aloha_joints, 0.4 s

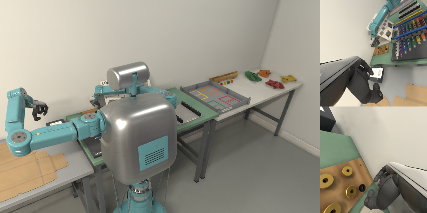R joints 93 -2 -95 54 51 -64 48, 657 14 45, 6 -22 -97, 96 27 0, 15, tips 17 25 106, 17 67 107, 7 43 74. L joints 98 95 -68 108 115 -78 -29, 401 419 228, 0 0 -100, -71 71 0, 17, tips 17 -25 107, 17 -69 108, 6 -44 74. Torso joints 271. Base. Camera -860 506 970, 70 -51 -50, -57 -82 5
[1.712, 1.650, -1.185, 1.888, 2.009, -1.354, -0.505, 0.17, 0.017, -0.025, 0.107, 0.017, -0.069, 0.108, 0.006, -0.044, 0.074, 1.616, -0.036, -1.662, 0.950, 0.898, -1.120, 0.837, 0.16, 0.017, 0.025, 0.106, 0.017, 0.067, 0.107, 0.007, 0.043, 0.074, 0.271, 0.000, 0.000, 0.000]

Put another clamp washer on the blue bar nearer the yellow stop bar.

[1.713, 1.646, -1.182, 1.884, 2.013, -1.359, -0.511, 0.17, 0.017, -0.026, 0.107, 0.017, -0.069, 0.108, 0.006, -0.044, 0.073, 1.602, -0.037, -1.665, 0.945, 0.883, -1.110, 0.844, 0.16, 0.017, 0.025, 0.107, 0.018, 0.068, 0.108, 0.007, 0.043, 0.074, 0.270, 0.000, 0.000, 0.000]
